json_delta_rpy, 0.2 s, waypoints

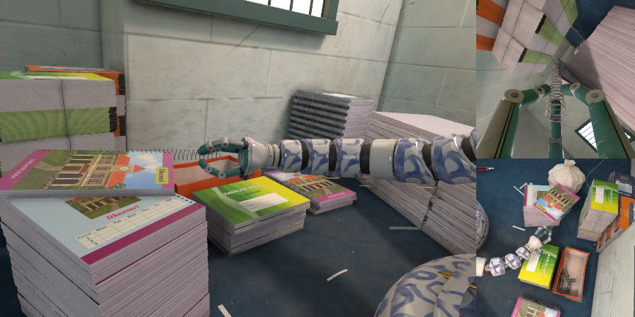R 720 109 243, 44 90 0, -90 43 -7, 20, tips 0 -18 146, 16 9 146, -16 9 146. Camera 140 490 480, 73 -61 -33, -61 -78 9

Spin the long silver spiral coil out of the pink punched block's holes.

{"arm": {"position": {"x": -0.7, "y": -0.7, "z": 0.0}, "rotation": {"roll": -12.6, "pitch": -23.7, "yaw": 2.6}, "grip": 0.04, "thumb": {"thumb_x": 0.0, "thumb_y": 3.7, "thumb_z": -2.2}, "index": {"index_x": -5.5, "index_y": -2.5, "index_z": -2.5}, "middle": {"middle_x": 4.5, "middle_y": -2.5, "middle_z": -1.5}}}
